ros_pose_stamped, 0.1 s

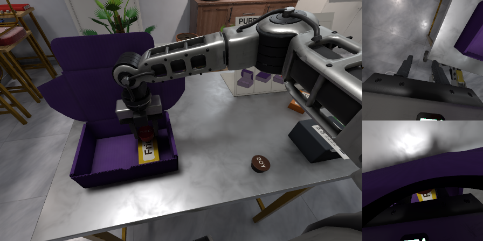R 446 -9 53, 0 0 -100, -8 -100 0, 49. L 317 320 162, 0 0 -100, 0 -100 0, 50. Base. Camera 117 -23 438, 66 -20 -73, -28 -96 0
right_pose: {position: {x: 0.4462, y: -0.0089, z: 0.0534}, orientation: {x: 0.999, y: -0.041, z: 0.000, w: 0.001}}
right_gripper: {position: 0.0487}
left_pose: {position: {x: 0.3168, y: 0.3203, z: 0.1621}, orientation: {x: -1.000, y: -0.001, z: 0.000, w: 0.001}}
left_gripper: {position: 0.0497}
base: {forward: 0.0000, left: 0.0000, turn_left: 0.000}

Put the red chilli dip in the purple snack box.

right_pose: {position: {x: 0.4460, y: -0.0087, z: 0.0486}, orientation: {x: 0.999, y: -0.040, z: 0.000, w: 0.001}}
right_gripper: {position: 0.0587}
left_pose: {position: {x: 0.3167, y: 0.3203, z: 0.1621}, orientation: {x: -1.000, y: -0.001, z: 0.000, w: 0.001}}
